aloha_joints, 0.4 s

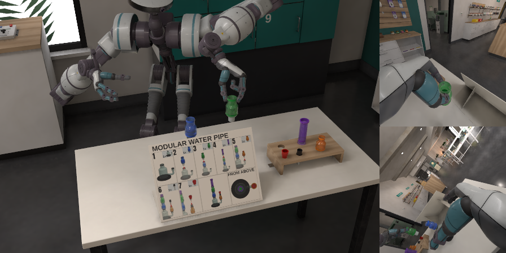R joints 67 45 -19 133 56 -50 105, 674 -64 1070, 14 98 -11, 98 -16 -13, 119, tips 21 -14 152, 30 130 154, 6 130 155. L joints 8 127 32 113 72 -82 145, 763 448 1083, 51 -2 -86, -6 -100 -1, 18, tips 22 -31 153, 23 -83 155, 9 -56 78. Torso joints 289. Base. Camera 2367 525 1979, -83 -14 -54, -14 99 -4
[0.134, 2.217, 0.554, 1.974, 1.253, -1.428, 2.534, 0.15, 0.022, -0.031, 0.153, 0.023, -0.083, 0.155, 0.009, -0.056, 0.078, 1.174, 0.782, -0.328, 2.326, 0.980, -0.880, 1.836, 1.00, 0.021, -0.014, 0.152, 0.030, 0.130, 0.154, 0.006, 0.130, 0.155, 0.289, 0.000, 0.000, 0.000]

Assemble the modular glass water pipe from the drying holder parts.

[0.111, 2.298, 0.648, 1.996, 1.301, -1.345, 2.479, 0.02, 0.024, -0.045, 0.150, 0.025, -0.069, 0.152, 0.009, -0.055, 0.078, 1.174, 0.782, -0.328, 2.327, 0.980, -0.880, 1.836, 1.00, 0.021, -0.014, 0.152, 0.030, 0.130, 0.154, 0.006, 0.130, 0.155, 0.289, 0.000, 0.000, 0.000]
